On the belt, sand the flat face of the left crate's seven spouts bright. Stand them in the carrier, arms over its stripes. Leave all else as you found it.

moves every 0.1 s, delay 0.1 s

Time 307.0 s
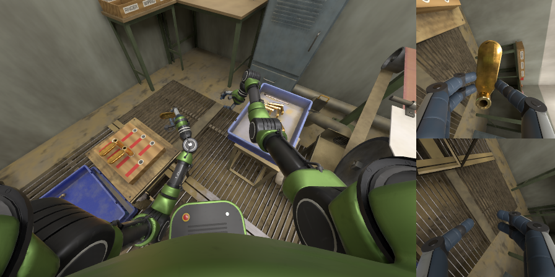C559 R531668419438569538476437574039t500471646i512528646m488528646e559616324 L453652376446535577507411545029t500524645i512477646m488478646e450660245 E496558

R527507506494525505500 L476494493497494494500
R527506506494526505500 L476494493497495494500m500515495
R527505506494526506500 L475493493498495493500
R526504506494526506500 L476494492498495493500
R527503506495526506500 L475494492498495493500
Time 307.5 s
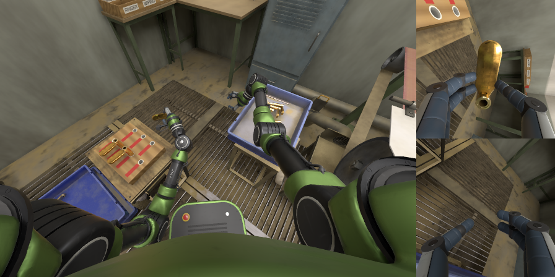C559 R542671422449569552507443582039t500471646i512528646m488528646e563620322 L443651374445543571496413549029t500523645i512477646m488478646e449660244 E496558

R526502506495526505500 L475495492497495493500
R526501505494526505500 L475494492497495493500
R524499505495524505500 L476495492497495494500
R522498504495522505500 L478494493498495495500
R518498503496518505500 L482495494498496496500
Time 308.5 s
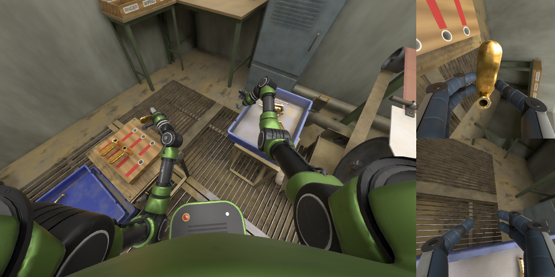C559 R557672426471571564552455573039t500471646i512528646m488528646e569625317 L429649370444554563481418553029t500523645i512477646m488478646e448660244 E496558

hold
hold
hold
R500498499500500501500
R502498500500502501500 L498498499501499499500
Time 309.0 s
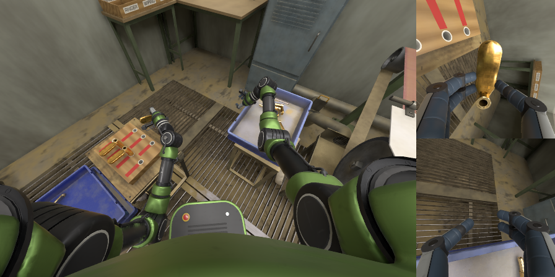C559 R557672426471571564552455573039t500471646i512528646m488528646e569625317 L429649370444554563480418553029t500523645i512477646m488478646e448660244 E496558

R504497500499504502500 L495498498500499498500
R508497501498509503500 L490497497500498497500
R513496501497513504500 L486496495499497496500
R518496502496518505500 L482496494498496495500
R521495502495522505500 L478495493498496494500
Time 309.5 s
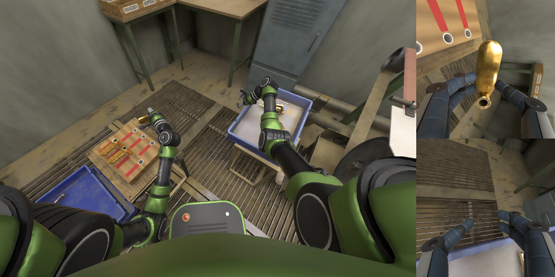C559 R560671427475572565560459568039t500471646i512528646m488528646e569625317 L426649369444556561476419553029t500523645i512477646m488478646e448660245 E496558

R523494502494524506500 L476495493497495494500
R523494501494525506500 L475495492497495494500
R523494500494525507500 L475495492497495494500
R523494500494525507500 L474495492497495494500
R524494499494525507500 L474495492498495494500
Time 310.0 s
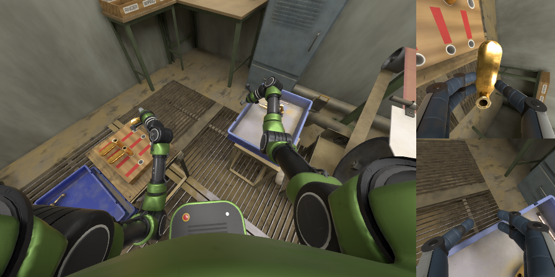C559 R569669427490575565582469549039t500471646i512528646m488528646e571627315 L417648366446563555466424555029t500523645i512477646m488478646e448660247 E496558

R524493498494525506500 L474495492498494494500
R523494496493525506500 L475495492497494493500
R523494496493525506500 L475495492497495493500
R523495495493525507500 L475495492497495493500
R523496494493526507500 L475495492497495494500
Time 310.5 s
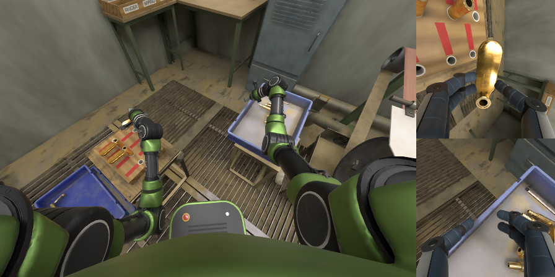C559 R578668427504581559596480521039t500471646i512528646m488528646e573628314 L407647364448570549456429555029t500524645i512477646m488478646e447660250 E496558

R523497492493526507500 L475495492497495494500
R523497491493525506500 L475495492497495494500
R523498490493525506500 L475495491497495494500
R523499490493525506500 L475495491497494494500
R523500489493525506500 L475494491497494493500
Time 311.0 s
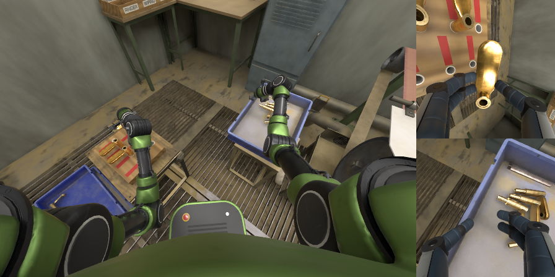C559 R587667424514587547599490489039t500471646i512528646m488528646e575629312 L397646361451577542447436555029t500524645i512477646m488478646e445659254 E496558

R523501489492525507500 L475494491497495493500
R523501488492525507500 L476494491497495493500
R523501487493525506500 L475494491497495493500
R523502486493525506500 L476494490496495493500
R522503486493525506500 L476494490496495493500
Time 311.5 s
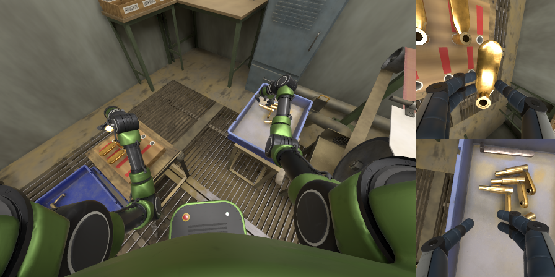C559 R596668419520593532591495458039t500471646i512528646m488528646e577629312 L388645358456583535437444554029t500524645i512477646m488478646e441658259 E496558

R522503486493525506500 L476494490496496494500
R522503486493526506500 L476494490497496494500
R521503485494526506500 L476494489497496493500
R521504485494526506500 L477493488497496493500
R520505486495525506500 L477493487496496493500
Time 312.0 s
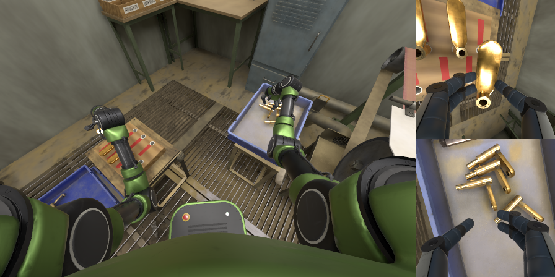C559 R605670413520597517572497430039t500471646i512528646m488528646e579629311 L379644354462588528429453553029t500524645i512477646m488478646e437656265 E496558

R520505486495525506500 L477493487496496493500
R520505486496526506500 L477493487496496493500
R520505486496526505500 L477494486496496493500
R520506487496526505500 L477495486496496493500
R520507487496526505500 L478497485496497493500
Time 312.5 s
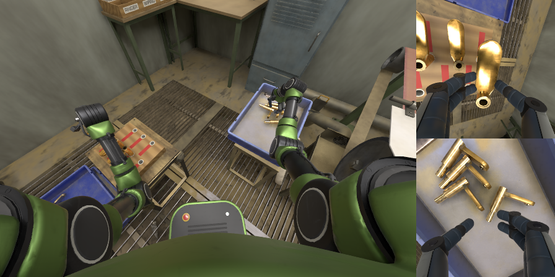C559 R612672408516599504544497410039t500471646i512528646m488528646e582630310 L370642349470593521423463551029t500524645i512477646m488478646e431653270 E496558

R520508487497526505500 L479502486497497493500
R520510488498526505500 L482507487497497494500
R520514488498526505500 L488514491
R519519489498525505500 L494519494
R515527491499520503500 L498520497500500499500t500483494i500516494m500514496
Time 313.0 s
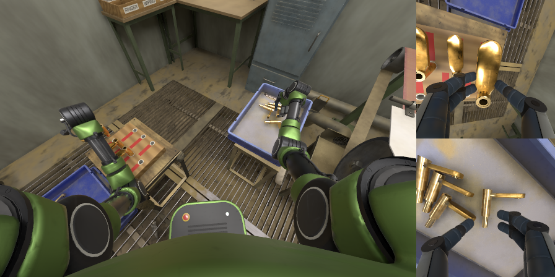C559 R620676403509600496512495401039t500471646i512528646m488528646e584629309 L363645345477596516418472550029t500524645i512477646m488478646e426651271 E496558

R510533494499513502500 L499517498
R505527496 L500511498
R502516498
hold
hold
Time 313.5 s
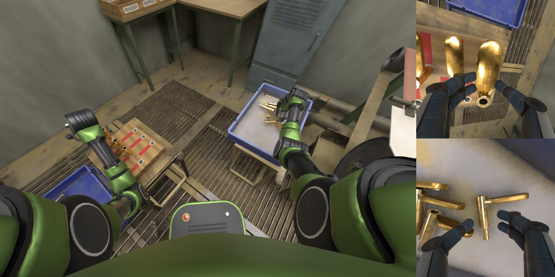C559 R623686402505600493497493400039t500471646i512528646m488528646e585630308 L363651344477596516418472550029t500524645i512478646m488478646e427653268 E496558

hold
hold
hold
hold
hold
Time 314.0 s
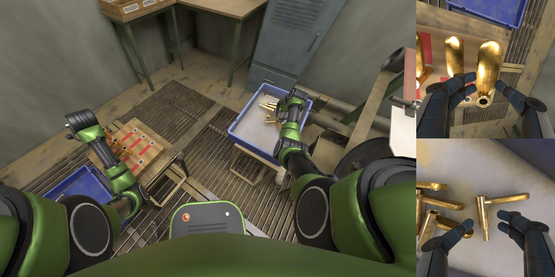C559 R623686402505600493497493400039t500471646i512528646m488528646e585630308 L363651344477596516418472550029t500524645i512478646m488478646e427653268 E496558

hold
hold
hold
hold
hold
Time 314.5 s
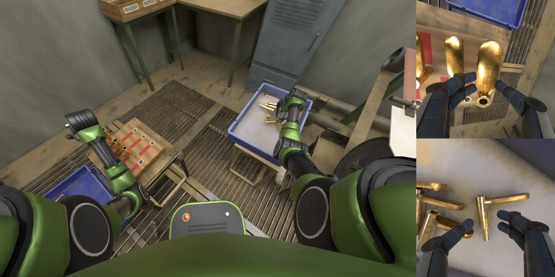C559 R623686402505600493497493400039t500471646i512528646m488528646e585630308 L363651344477596516418472550029t500524645i512478646m488478646e427653268 E496558

R500513501501500502500 L500505501503499499500
R500525502502500504500 L500512502506499499500
R501532502 L500517502
R501529501 L500516501
R501523500 L500512500
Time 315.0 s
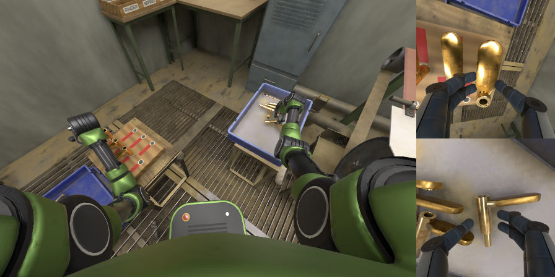C559 R623693402502600494497494400039t500471646i512528646m488528646e586629309 L363655345478596520417471548029t500524645i512478646m488478646e428654266 E496558

R500517499 L501508499
R500512499 L502505498
R500508499 L503502497
R500504499 L504500496
L504500496
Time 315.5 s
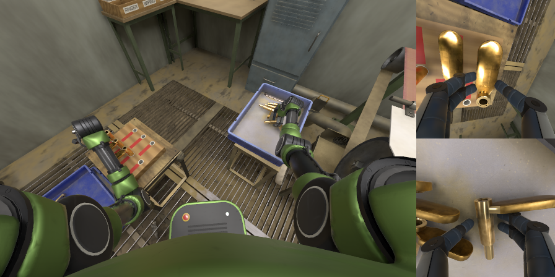C559 R623699403502600495497495400039t500472645i512528646m488528646e587627310 L363658345478595521417471548029t500524645i512478646m488478646e430655263 E496558

Rt500499500 L504501496
L503502497500500499500
L500502500499500497500
L497501502497500496500
Rt500498500 L496500502497500496500
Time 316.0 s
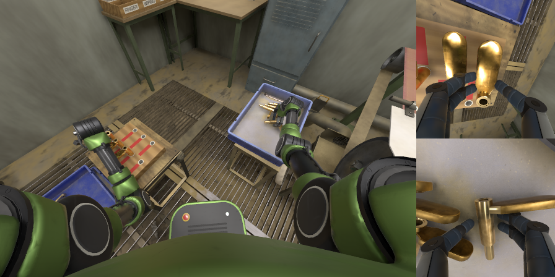C559 R623699403502600495497496400039t500472645i512528646m488528646e587627310 L364659344479596520417472548029t500524645i512478646m488478646e431656262 E496558

hold
Rt500498501
hold
Rt500498501
hold
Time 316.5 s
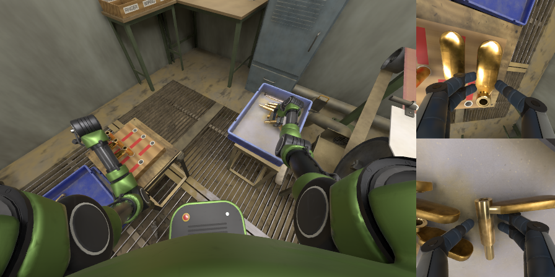C559 R623699403502600495497496400039t500472645i512528646m488528646e587627310 L363660345482597518416475549028t500524645i512478646m488478646e429655265 E496558

Rt500499501
Rt500504500i500495500m500495500 L498499502498500497500
R500502498499499501500t500505500 L493500505495500493500
Rt500505500 L488501508493500489500
R499502497t500505500i500495500m500496500 L485502510492500487500
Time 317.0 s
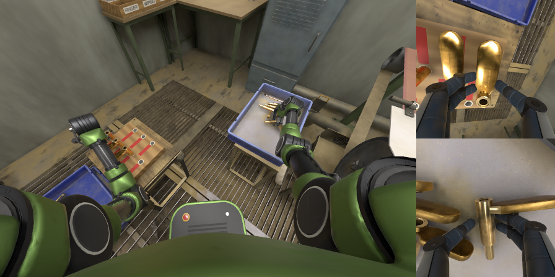C559 R623699403502600496498496400032t500475645i512524646m488524646e587627310 L362660346485598515415480549028t500524645i512478646m488478646e428654266 E496558

R499502497t500505500m500496500 L485505510492500488500
Rt500505500i500495500m500496500 L487507510492500489500
R499502497499500501500t500505500i500501500m500495500 L491508507494500492500
Rt500500501i500499500m500499500 L495508504
Rt500507497i500493498m500494498 L498509501
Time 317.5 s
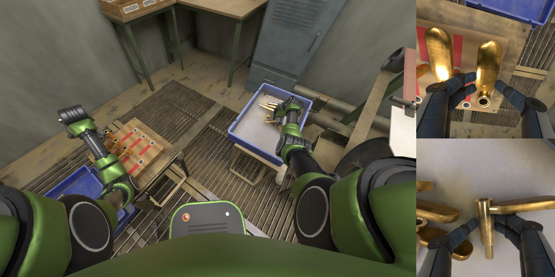C559 R623699403501600495498495400024t500480646i512521647m488521647e587627310 L358663349500600505413498550028t500524645i512478646m488478646e419648275 E496558

Rt500514494i500487496m500489496 L499508500
Rt500519491i500485494m500485494 L500506499
Ri500486495 L500503499501500501500
R500501498t500518493i500486495 L500500499
Rt500517493 Lm500515495
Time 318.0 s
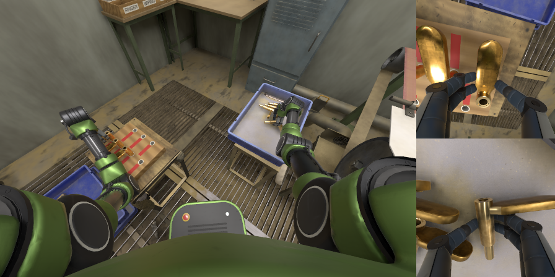C559 R623700402500600495498495400021t500481644i512519646m488519646e588627310 L357666349501600504414499550028t500524645i512478646m488478646e419648275 E496558

hold
hold
hold
hold
hold
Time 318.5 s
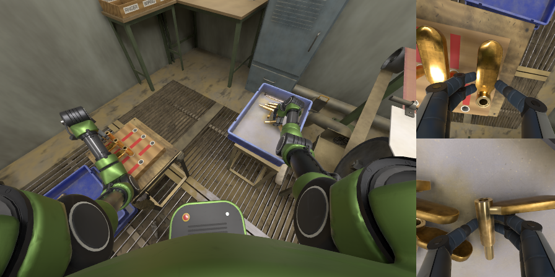C559 R623700403500600495498495400021t500481644i512519646m488519646e588626311 L357666349501600505414498550028t500524645i512478646m488478646e419648275 E496558

hold
hold
hold
hold
hold
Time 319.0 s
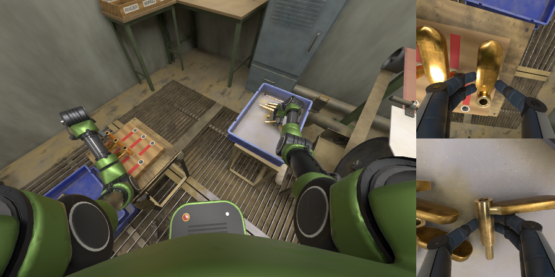C559 R623700403500600495498495400021t500481644i512519646m488519646e588626311 L357666349501600505414498550028t500524645i512478646m488478646e419648275 E496558

hold
hold
hold
hold
hold
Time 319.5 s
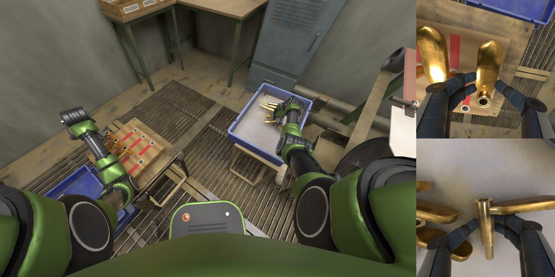C559 R623700403500600495498495400021t500481644i512519646m488519646e588626311 L357666349501600505414498550028t500524645i512478646m488478646e419648275 E496558

hold
hold
hold
hold
hold
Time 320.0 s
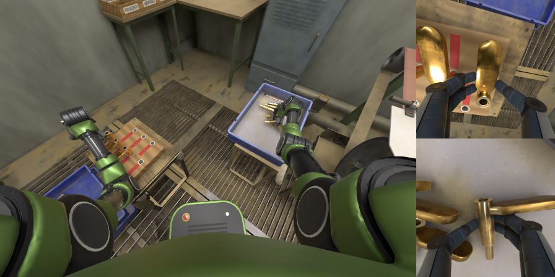C559 R623700403500600495498495400021t500481644i512519646m488519646e588626311 L357666349501600505414498550028t500524645i512478646m488478646e419648275 E496558

hold
hold
L500498499
hold
hold
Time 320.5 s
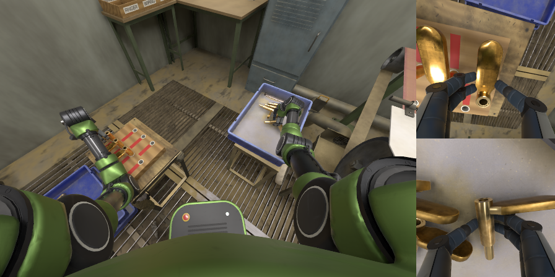C559 R623700403500600495498495400021t500481644i512519646m488519646e588626311 L357666349501600505414498550028t500524645i512478646m488478646e419648275 E496558

hold
hold
hold
Li500515496
hold
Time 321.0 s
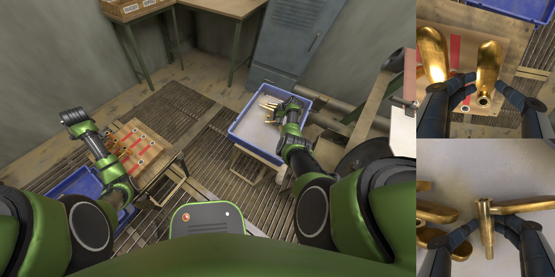C559 R623700403500600495498495400021t500481644i512519646m488519646e588626311 L357666349501600505414498550028t500524645i512478646m488478646e419648275 E496558

hold
R500496498t500516494m500485495 L500499499500500500500t500490497i500509497m500509497
R500491498 Lt500499500i500501500m500501500
R500481498t500515495i500487496m500486495 Lt500501500i500499500m500499500
R500470499 Lt500502500i500497500m500497500
